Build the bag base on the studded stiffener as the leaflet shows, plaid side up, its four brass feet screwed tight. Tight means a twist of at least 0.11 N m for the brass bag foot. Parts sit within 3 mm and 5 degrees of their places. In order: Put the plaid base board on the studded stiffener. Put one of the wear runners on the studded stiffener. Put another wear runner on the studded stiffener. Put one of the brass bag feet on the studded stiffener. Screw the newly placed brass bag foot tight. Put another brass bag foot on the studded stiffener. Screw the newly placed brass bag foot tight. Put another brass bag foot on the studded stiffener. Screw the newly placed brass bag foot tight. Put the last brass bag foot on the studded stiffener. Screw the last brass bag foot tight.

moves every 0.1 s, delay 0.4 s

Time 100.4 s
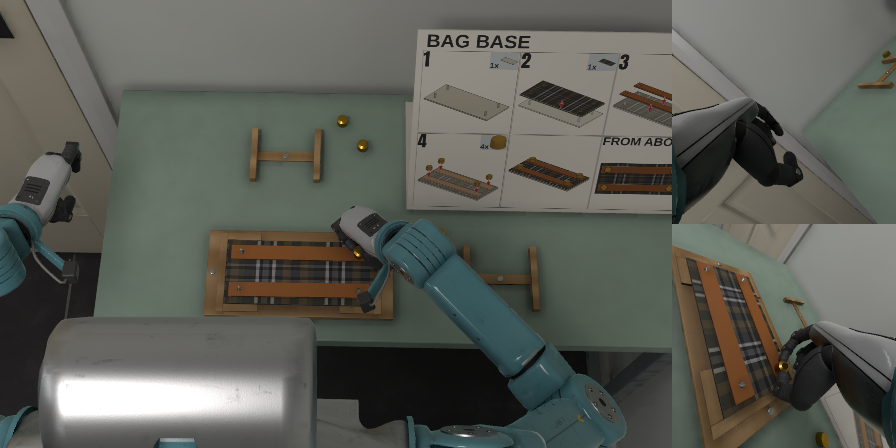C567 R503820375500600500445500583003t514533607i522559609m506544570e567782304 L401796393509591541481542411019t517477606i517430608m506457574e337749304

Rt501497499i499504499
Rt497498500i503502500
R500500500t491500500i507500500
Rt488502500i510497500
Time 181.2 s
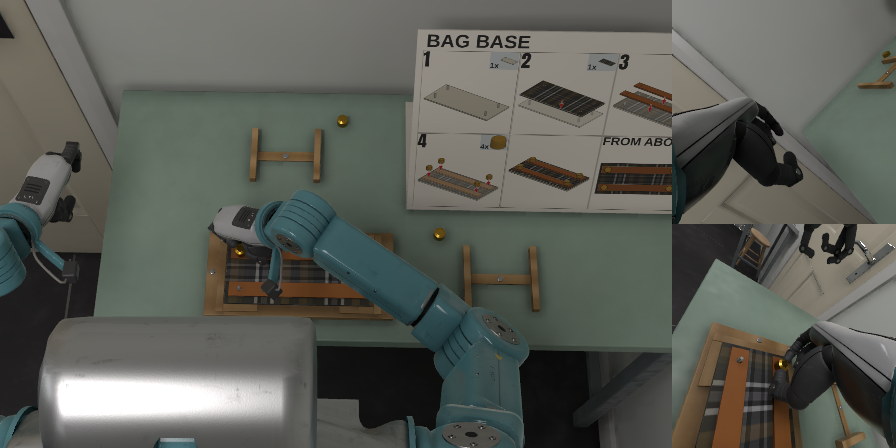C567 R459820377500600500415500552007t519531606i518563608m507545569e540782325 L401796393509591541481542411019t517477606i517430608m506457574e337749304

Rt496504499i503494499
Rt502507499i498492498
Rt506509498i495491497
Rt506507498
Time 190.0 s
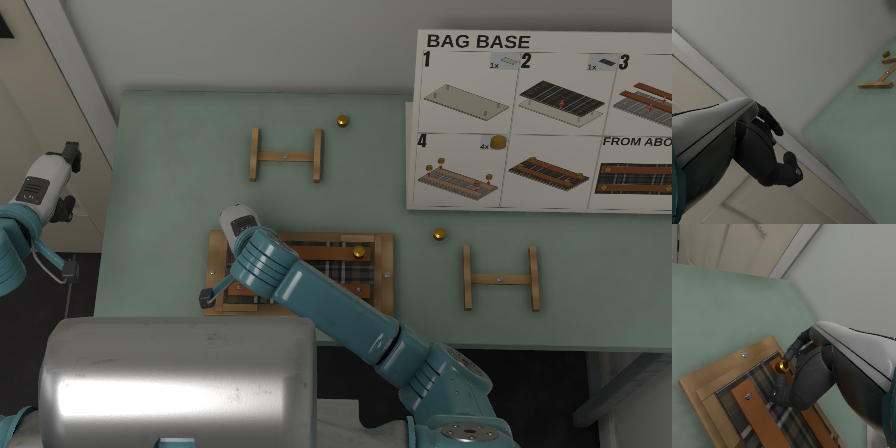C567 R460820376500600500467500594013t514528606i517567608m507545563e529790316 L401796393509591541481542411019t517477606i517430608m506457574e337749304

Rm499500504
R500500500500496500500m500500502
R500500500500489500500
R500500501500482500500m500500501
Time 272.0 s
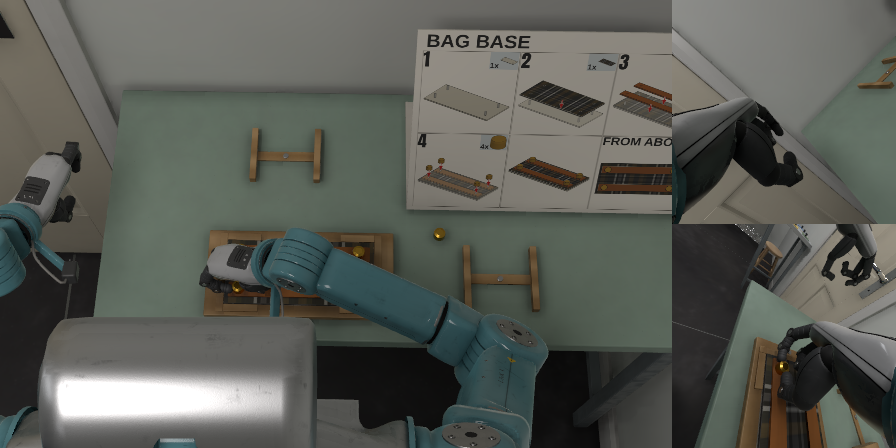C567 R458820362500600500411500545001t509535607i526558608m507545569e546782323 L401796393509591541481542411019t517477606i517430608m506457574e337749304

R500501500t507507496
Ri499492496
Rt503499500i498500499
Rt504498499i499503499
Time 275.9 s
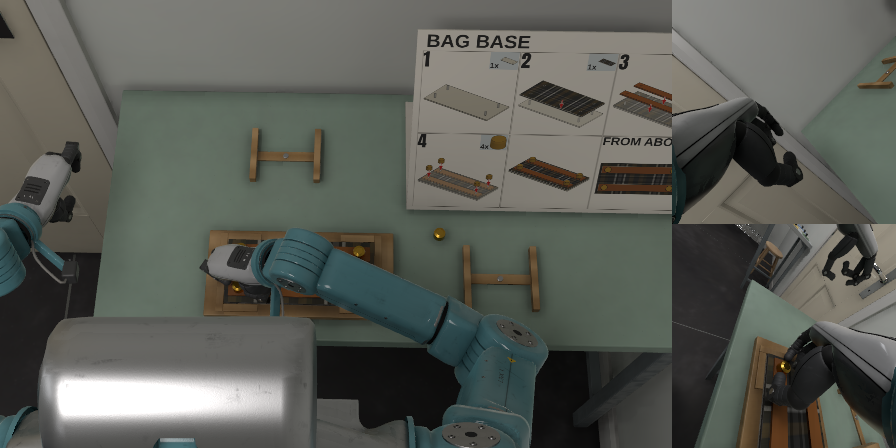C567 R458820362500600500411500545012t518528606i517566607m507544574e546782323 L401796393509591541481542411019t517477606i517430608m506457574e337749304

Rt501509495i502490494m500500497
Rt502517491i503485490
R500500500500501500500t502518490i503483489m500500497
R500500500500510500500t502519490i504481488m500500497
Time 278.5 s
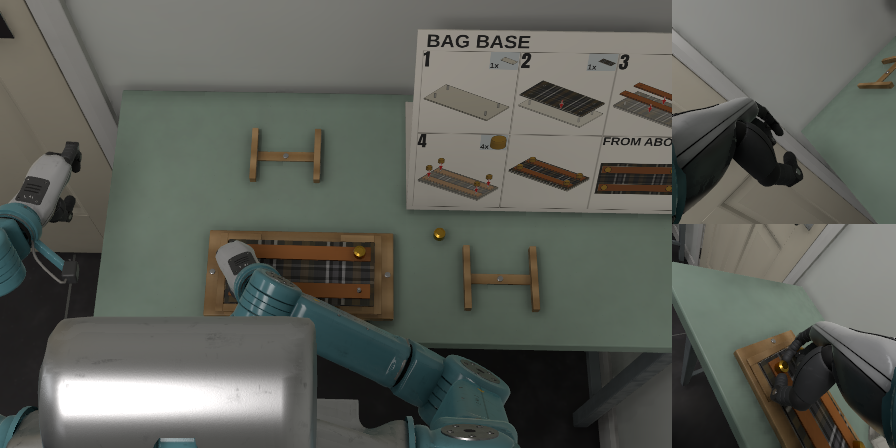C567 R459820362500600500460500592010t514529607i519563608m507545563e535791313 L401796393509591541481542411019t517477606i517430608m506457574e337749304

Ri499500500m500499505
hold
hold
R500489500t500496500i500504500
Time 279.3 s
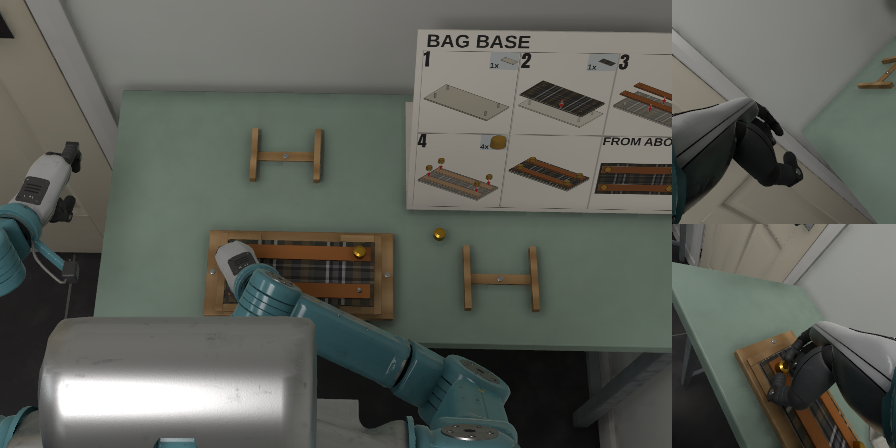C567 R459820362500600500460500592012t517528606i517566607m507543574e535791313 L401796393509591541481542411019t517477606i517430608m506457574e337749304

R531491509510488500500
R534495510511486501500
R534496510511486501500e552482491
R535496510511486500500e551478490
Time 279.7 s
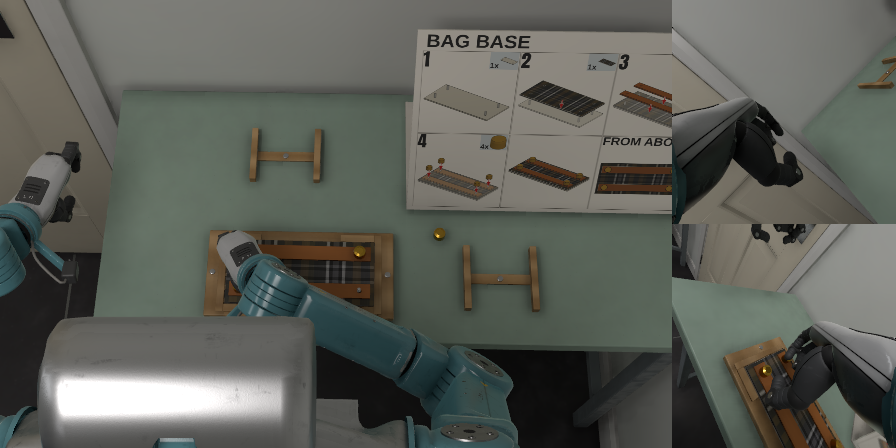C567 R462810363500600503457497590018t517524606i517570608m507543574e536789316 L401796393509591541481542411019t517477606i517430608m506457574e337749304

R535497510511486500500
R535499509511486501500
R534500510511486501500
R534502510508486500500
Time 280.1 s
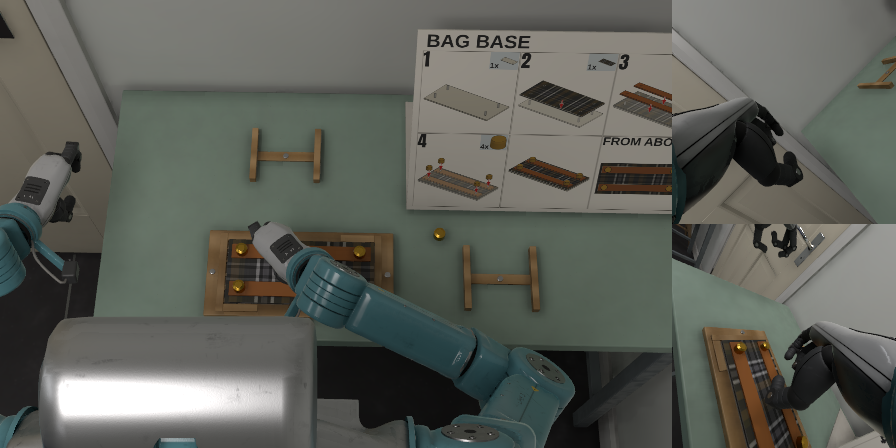C567 R476807367497598519441483579018t517524607i517570608m507543574e556784313 L401796393509591541481542411019t517477606i517430608m506457574e337749304

R534503511504486499500
R534505512498486497500
R535507514493486495500
R535508515490486494500
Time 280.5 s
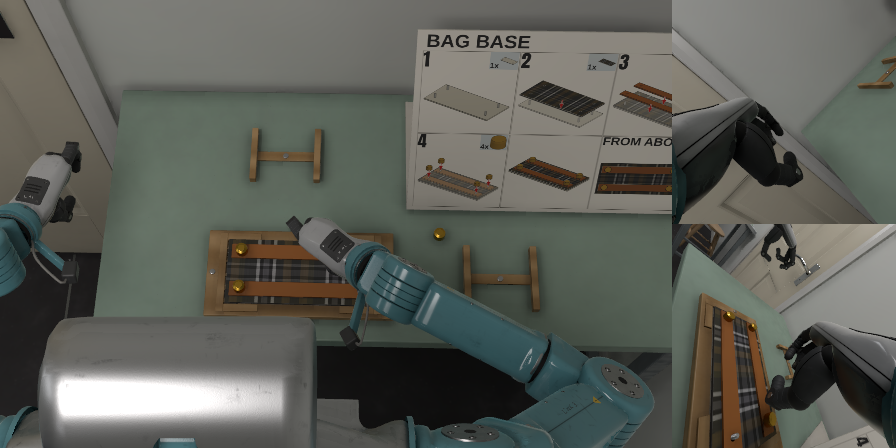C567 R490806372492594534426472561018t517524607i517570608m507543574e576773306 L401796393509591541481542411019t517477606i517430608m506457574e337749304

R535509514490486494500
R534510513490486494500
R532511512490486494500
R531511513490486495500
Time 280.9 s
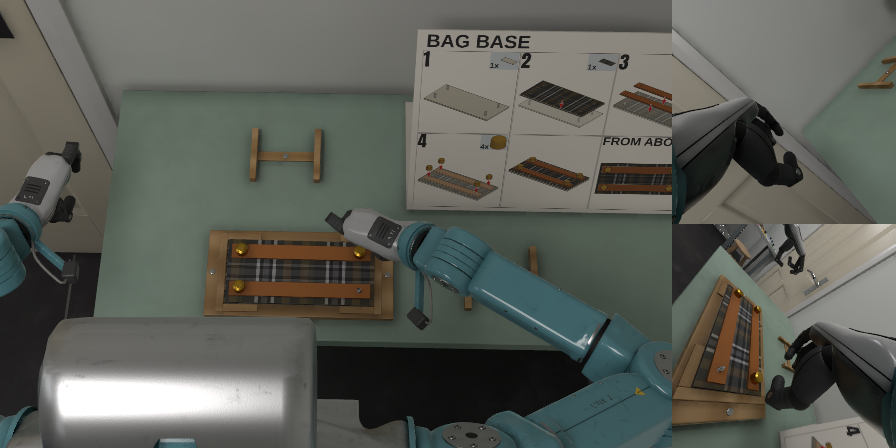C567 R505808377489595531413476544018t517524607i517570608m507543574e587756308 L401796393509591541481542411019t517477606i517430608m506457574e337749304

R530511512491486495500
R525510509493489495500
R518507507494492496500
R512505505496495497500
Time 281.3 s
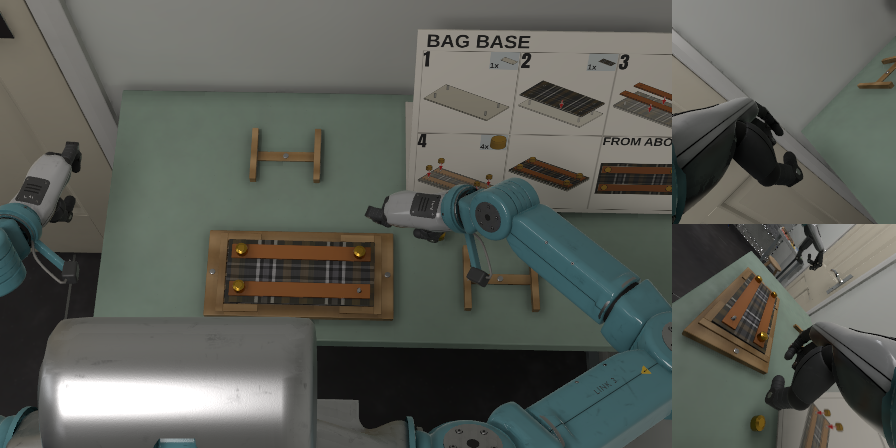C567 R520813382493599515405490528018t517524607i517570608m507543574e587750314 L401796393509591541481542411019t517477606i517430608m506457574e337749304

R507503503498497498500
R504502502499498499500
R502501501499498499500
hold
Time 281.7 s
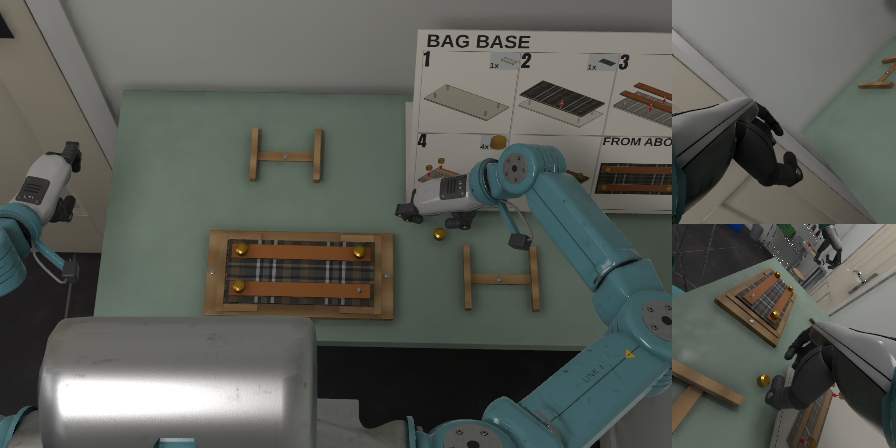C567 R531817385498600502401498513018t517524607i517570608m507543574e582752321 L401796393509591541481542411019t517477606i517430608m506457574e337749304

R501500500
hold
hold
hold
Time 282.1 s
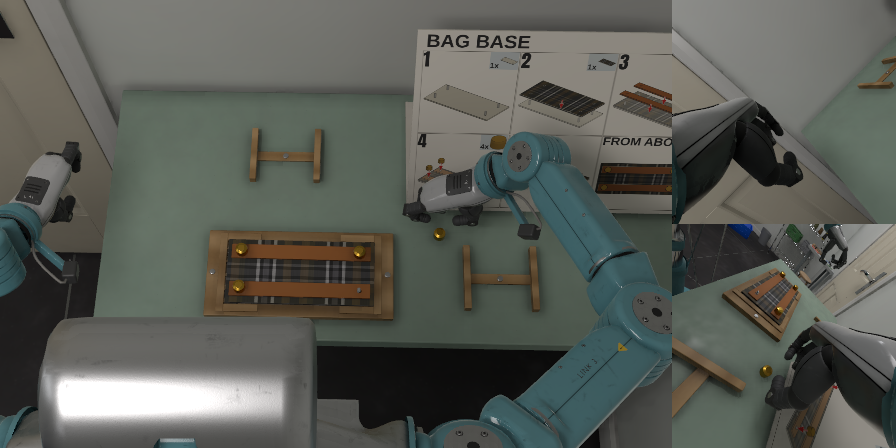C567 R534817386500600500400500509018t517524607i517570608m507543574e580752323 L401796393509591541481542411019t517477606i517430608m506457574e337749304

R500508496
R499516493
R499518495
R500515498
R500511499
R500507500
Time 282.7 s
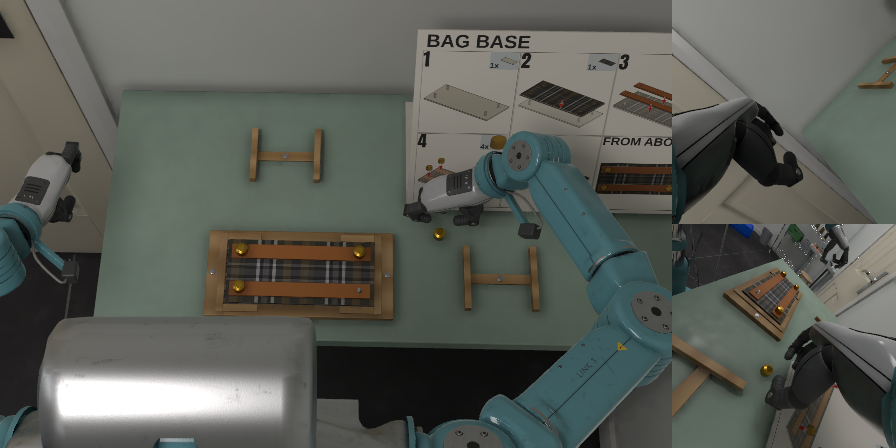C567 R534819386500600500400500508018t517524607i517570608m507543574e580752323 L401796393509591541481542411019t517477606i517430608m506457574e337749304

hold
hold
hold
R500501500t500505500i500495500
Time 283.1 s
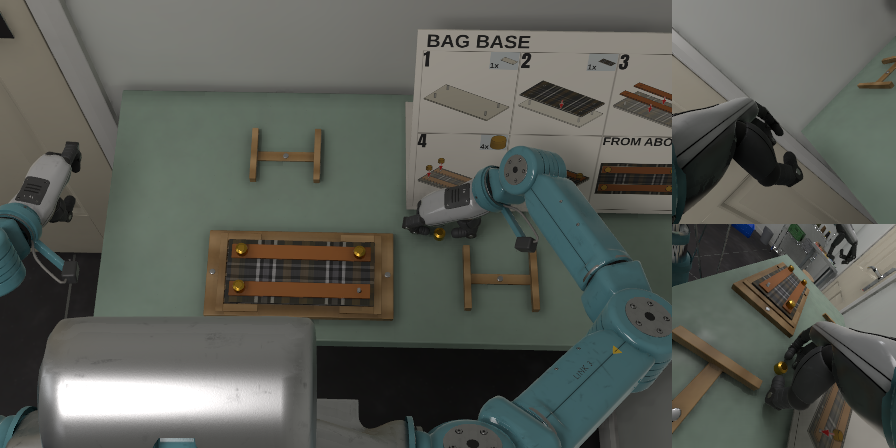C567 R534825384500600500400500508018t517524607i517570608m507543574e579755322 L401796393509591541481542411019t517477606i517430608m506457574e337749304

hold
Ri500495500
Rt500502500i500495500
Ri500495500
Rt500502500i500495500
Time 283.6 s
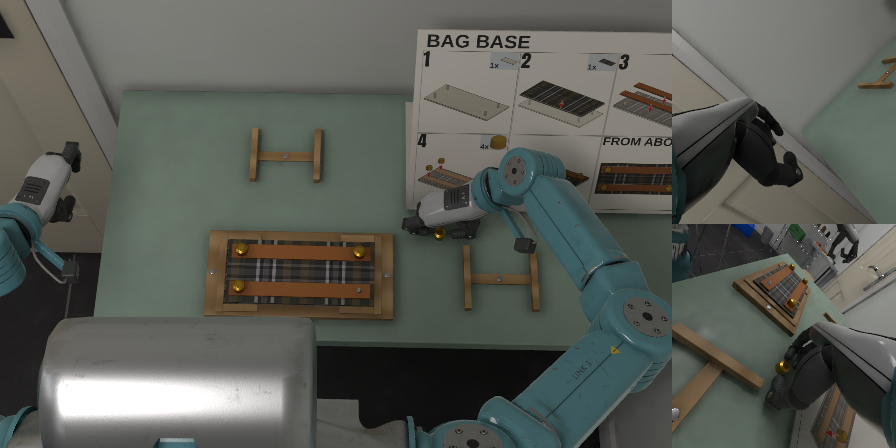C567 R534826384500600500400500508016t517525607i517569608m507543574e579756322 L401796393509591541481542411019t517477606i517430608m506457574e337749304

Rt500503500i500495500
Rt500504500i500497500
Rt500500499i500499499
Rt501503498i501497498m500501498
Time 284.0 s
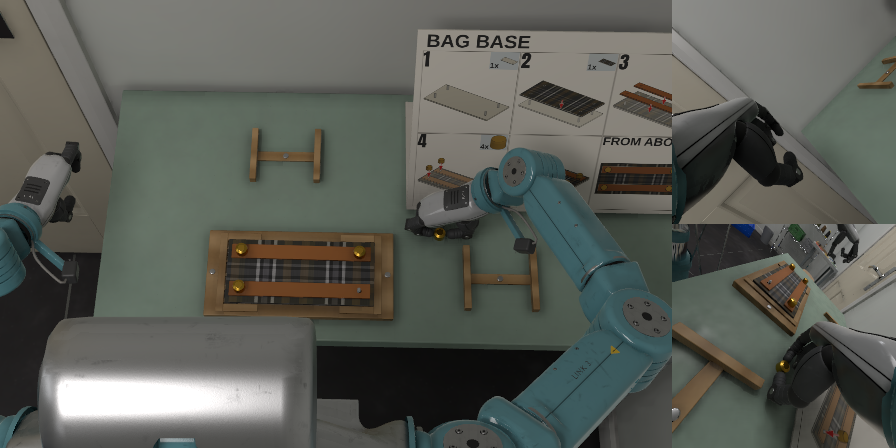C567 R534826384500600500400500508008t517529607i518562608m507543574e579756322 L401796393509591541481542411019t517477606i517430608m506457574e337749304

Rt501505497i501494497m500500497
Rm500500497
Rt500506498i501493497m500500497
Rm500500497
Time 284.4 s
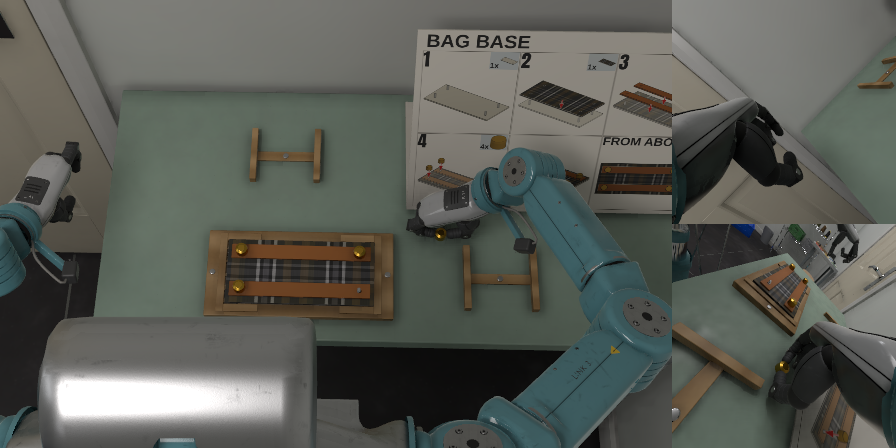C567 R534826384500600500400500508006t517530607i518560608m507543574e579756322 L401796393509591541481542411019t517477606i517430608m506457574e337749304

R500494500m500500497
R500483500m500500497
R499472499e510485498
R496465498m500500497e512481496
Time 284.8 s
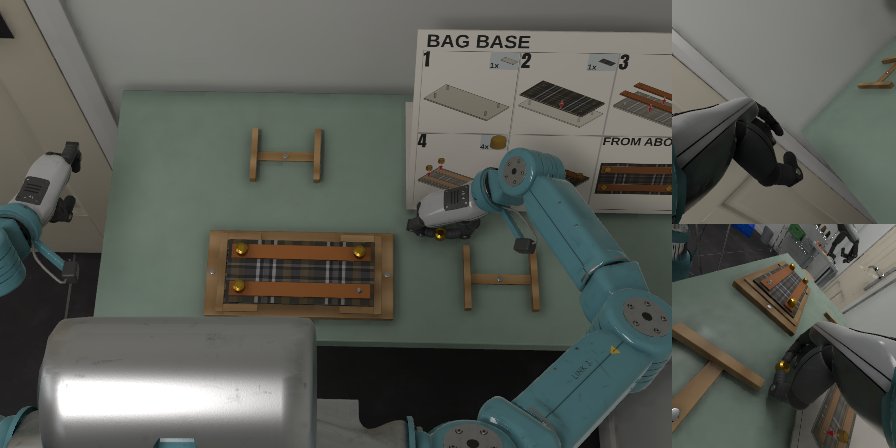C567 R534826384500600500400500508004t518532606i518560608m507544570e579756322 L401796393509591541481542411019t517477606i517430608m506457574e337749304

R490466493503503500500
R481473484507508501500
R474481477511511502500m500501498
R470488474512512503500
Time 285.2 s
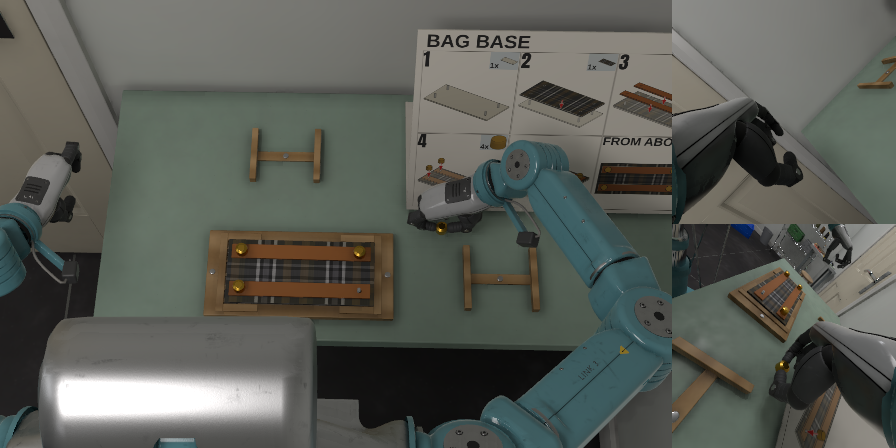C567 R533818384500600500400500508004t518532607i518560608m507544566e581752322 L401796393509591541481542411019t517477606i517430608m506457574e337749304

R467495474508512503500
R466503475499511502500
R467510478492511501500
R470515481490510501500
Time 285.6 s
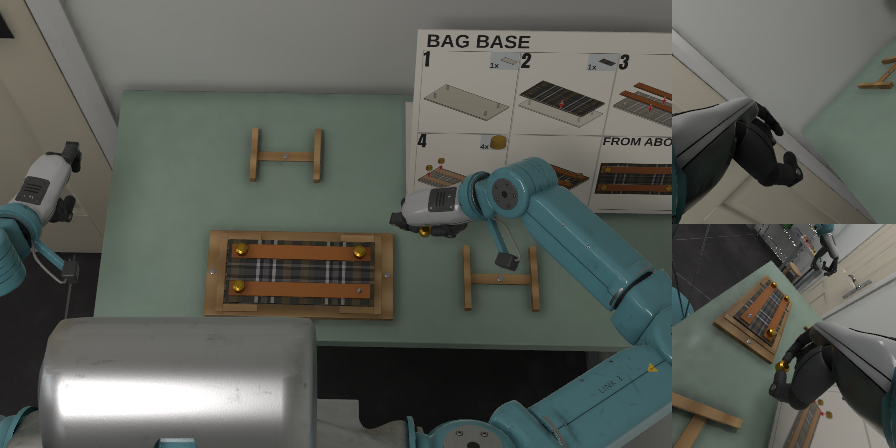C567 R525807378500599513402498520005t518532607i518560608m507544564e588746314 L401796393509591541481542411019t517477606i517430608m506457574e337749304

R477515484491508501500
R485512488493506501500
R490507493496504500500
R493505496498502500500
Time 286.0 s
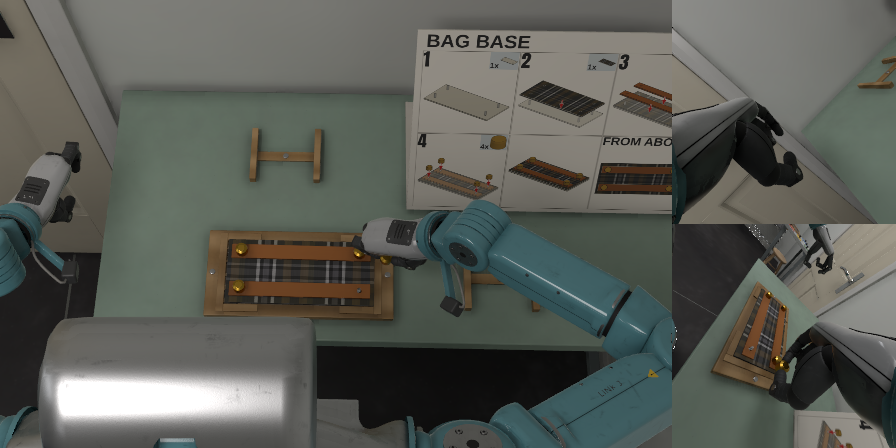C567 R511809368500599510407496537005t518532607i518560608m507545563e589748312 L401796393509591541481542411019t517477606i517430608m506457574e337749304

R496503497498502500500
R498501498
R499500499
hold
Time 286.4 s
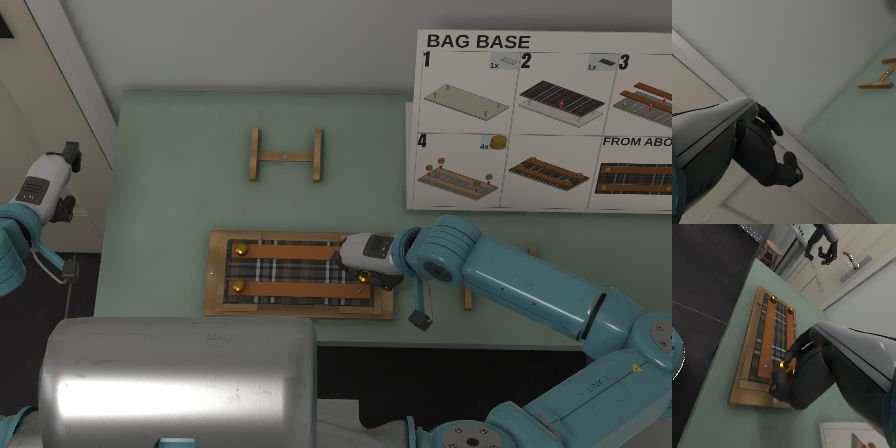C567 R504814363500600501410499544005t518532607i518560608m507545563e586753314 L401796393509591541481542411019t517477606i517430608m506457574e337749304

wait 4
R499501499
R499503498
R499504497
R499505497
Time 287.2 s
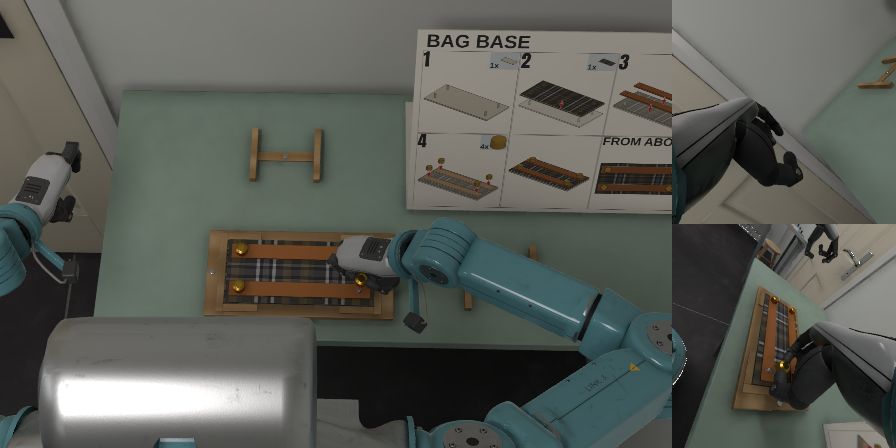C567 R503814362500600500411500545005t518532607i518560608m507545563e585754314 L401796393509591541481542411019t517477606i517430608m506457574e337749304

R499505497
R499505497
R500505498
R500505499
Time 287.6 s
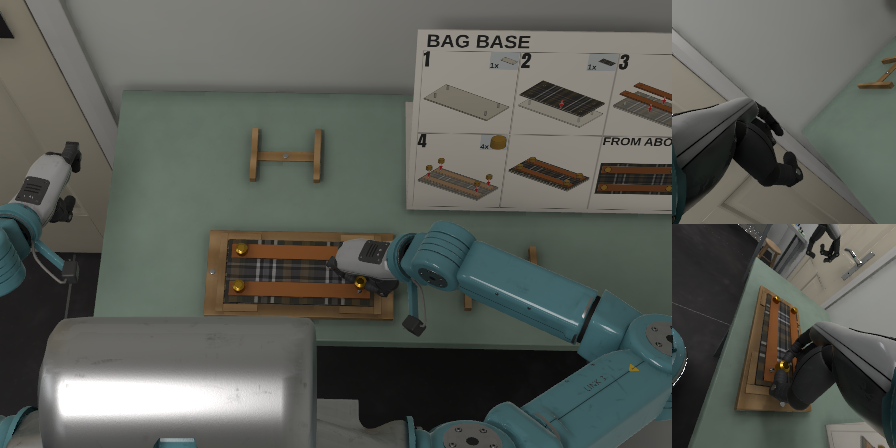C567 R503816361500600500411500545005t518532607i518560608m507545563e585754314 L401796393509591541481542411019t517477606i517430608m506457574e337749304

R500505500
R500506500
R500505500
R500500500500500500500
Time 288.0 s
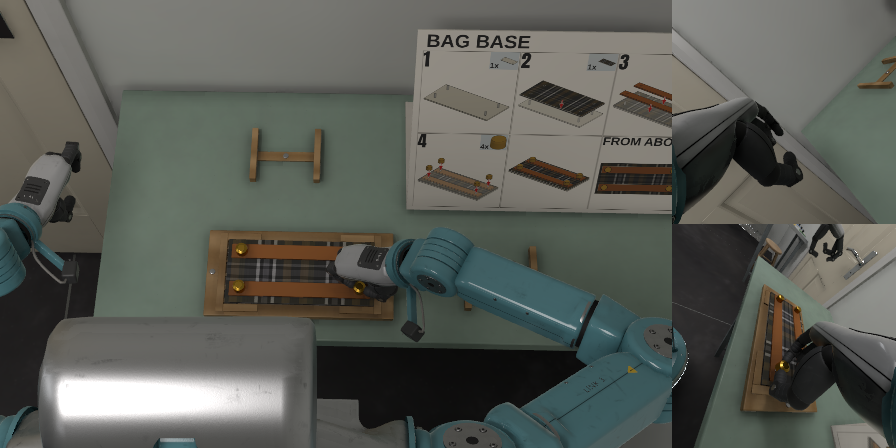C567 R503818360500600500411500545005t518532607i518560608m507545563e585755314 L401796393509591541481542411019t517477606i517430608m506457574e337749304

hold
Ri502492496m500501500
hold
R500499499
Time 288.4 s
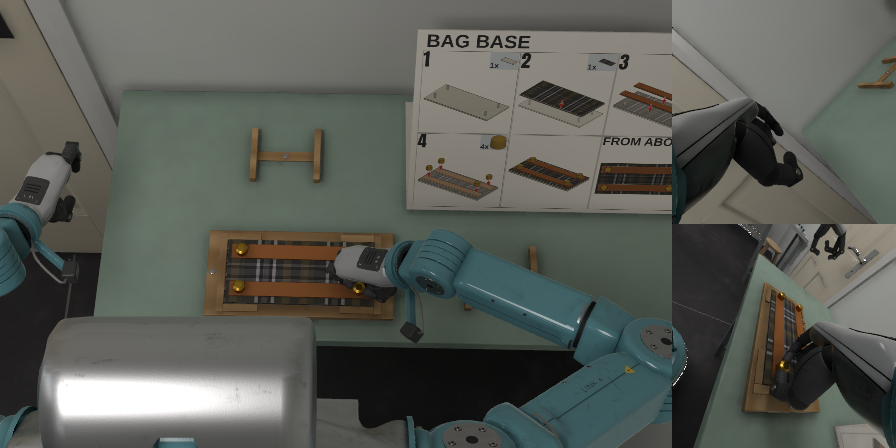C567 R503820361500600500411500545005t517532606i518560608m507545563e584756314 L401796393509591541481542411019t517477606i517430608m506457574e337749304

hold
Rt501507497i501492497
Rt501503499i501498499m500500501
Rt500498500i500505500m500500502
R501500499t499498500i502505500m500500503
Rt495499500i505502500
Rt491501500i508498500m500500502
Rt489502500i508496500m500500502
Rt493503500i505496500
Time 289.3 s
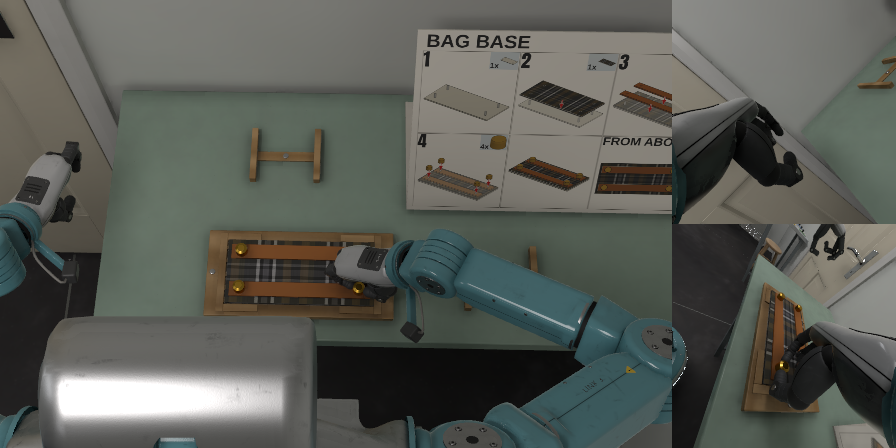C567 R503819360500600500411500545006t517532607i519562609m507545564e585756313 L401796393509591541481542411019t517477606i517430608m506457574e337749304

Rt499505499i500494499m500500502
Rt505508498i497491497
Rt507509497i495490496
Rt506506499i495493497
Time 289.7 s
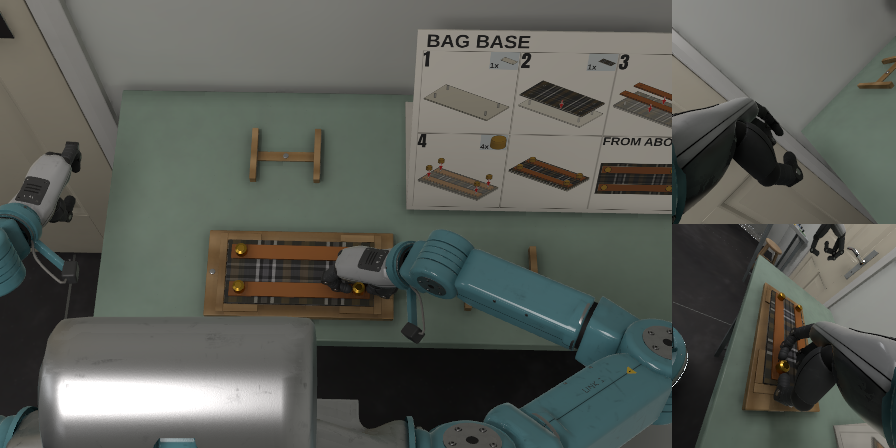C567 R503819360500600500411500545007t509532607i527562609m507545567e585756313 L401796393509591541481542411019t517477606i517430608m506457574e337749304

Rt506505498
Rt507505498i495494496
R500501500t507505497i495494496m500500501
Rt508506496
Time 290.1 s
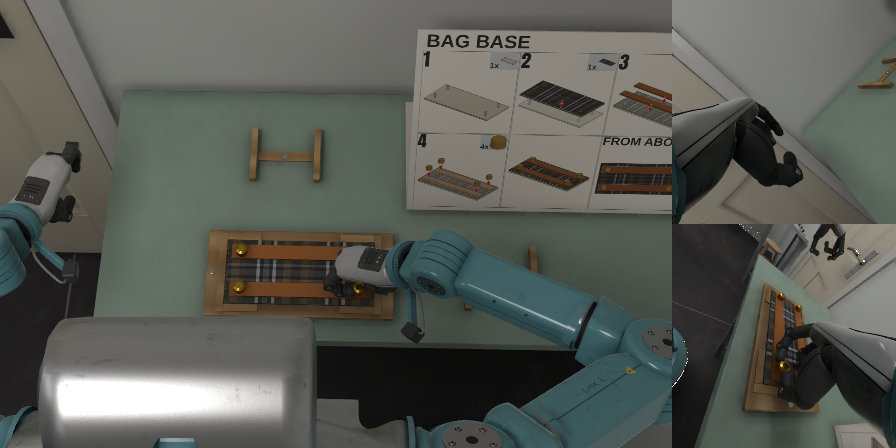C567 R503819360500600500411500545000t508536606i528557608m507545569e585756313 L401796393509591541481542411019t517477606i517430608m506457574e337749304

Ri495493495
Rt507507496
Rt506507496i497492495
hold
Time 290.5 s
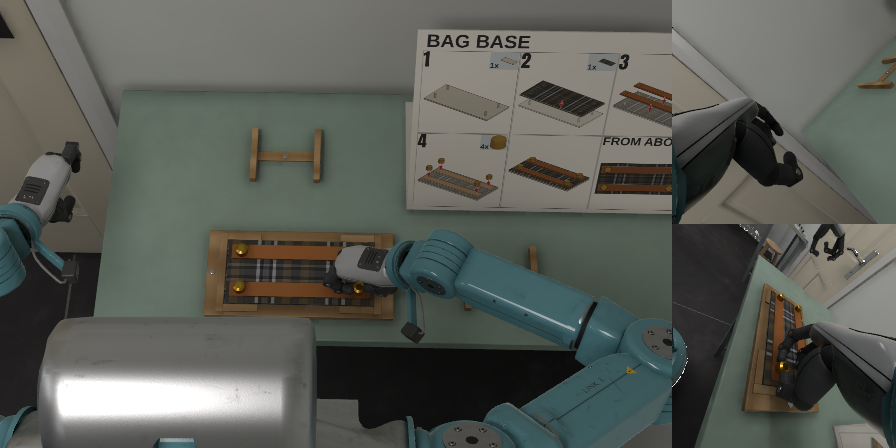C567 R503819360500600500411499545002t511535607i525558610m507545569e585756313 L401796393509591541481542411019t517477606i517430608m506457574e337749304

Rt501499500i498500499
Rt501497500i499503499
Rt500497500i500504499
Rt497498500i504502500
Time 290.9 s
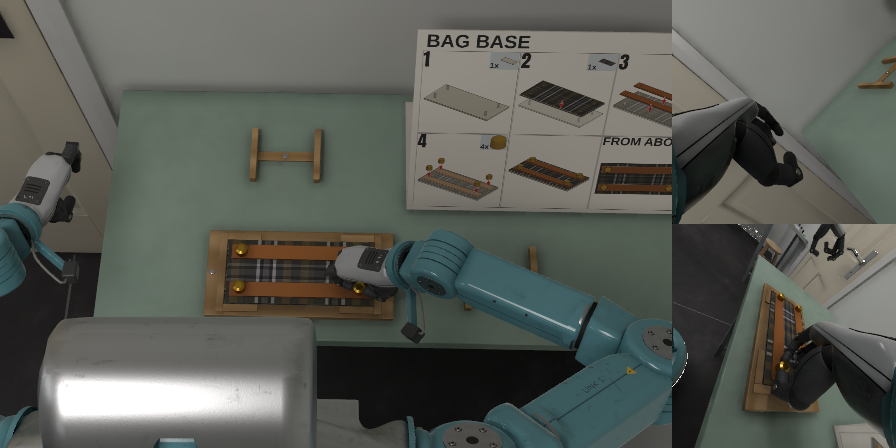C567 R503819360500600500411499545004t517533607i519561610m507545569e585756313 L401796393509591541481542411019t517477606i517430608m506457574e337749304

Rt491500500i508500500
Rt488502500i510497500
Rt490503500i508496500
Rt496505500i503494499
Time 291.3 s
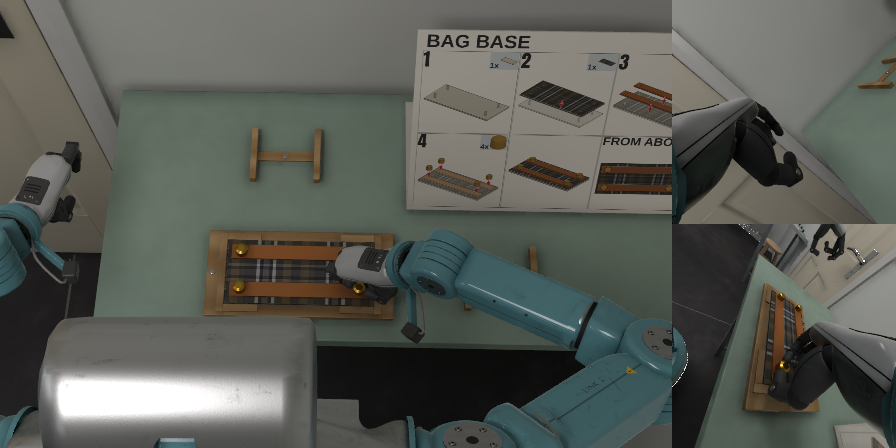C567 R503819360500600500411500545008t519531606i518564609m507545569e585756313 L401796393509591541481542411019t517477606i517430608m506457574e337749304

Rt503507499i498492498
Rt507509498i495490497
Rt507506498i495493497
hold
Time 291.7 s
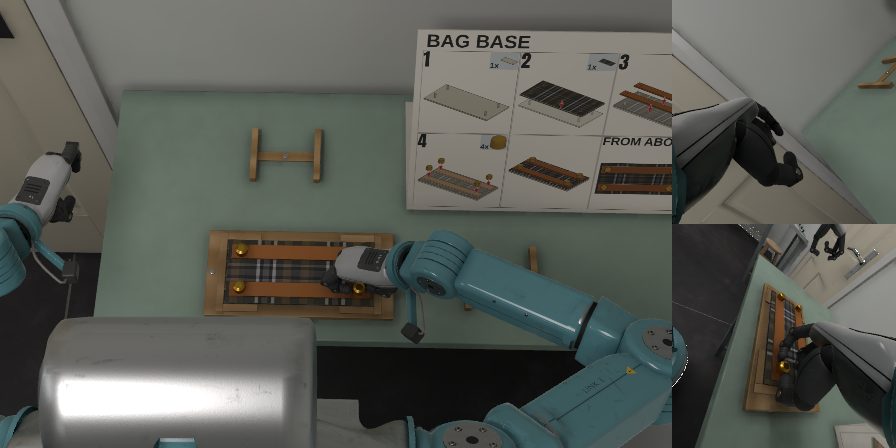C567 R503819360500600500411500545006t507532606i528562609m507545569e585756313 L401796393509591541481542411019t517477606i517430608m506457574e337749304

Rt506505497
Rt507506497i495494496
Rt508506497
Rt508506496i495494496
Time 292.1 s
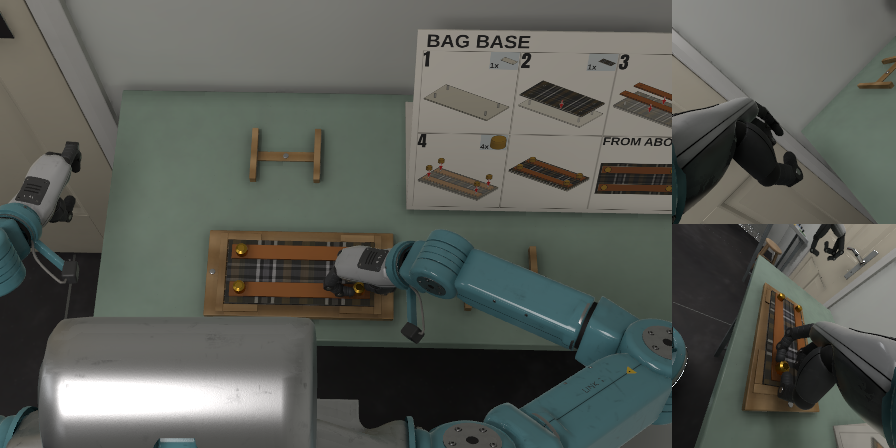C567 R503819360500600500411499545000t508536607i528557609m507545569e585756313 L401796393509591541481542411019t517477606i517430608m506457574e337749304

Rt507507496i496493496
Rt507507496
Ri498492496
Rt502499500i498500499
